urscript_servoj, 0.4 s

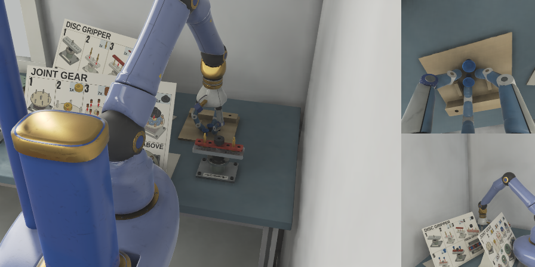R joints 15 43 2 99 -1 38 -58, 528 -111 25, 0 1 -100, 71 71 0, 30, tips 0 -23 147, 20 12 147, -20 11 146. Torso joints 575. Base. Camera -718 -334 860, 81 16 -56, 21 -98 2
servoj([0.2586, 0.7433, 0.0289, 1.7353, -0.0211, 0.6697, -1.0048])
rq_move(201)
set_thumb([0.000, -0.023, 0.147])
set_index([0.020, 0.012, 0.147])
set_middle([-0.020, 0.011, 0.146])
set_torso([0.575])
set_base([0.000, 0.000, 0.0000])

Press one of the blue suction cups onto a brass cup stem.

rq_move(228)
set_thumb([0.000, -0.014, 0.147])
set_index([0.012, 0.007, 0.147])
set_middle([-0.014, 0.008, 0.147])
set_base([0.000, 0.000, -0.0003])
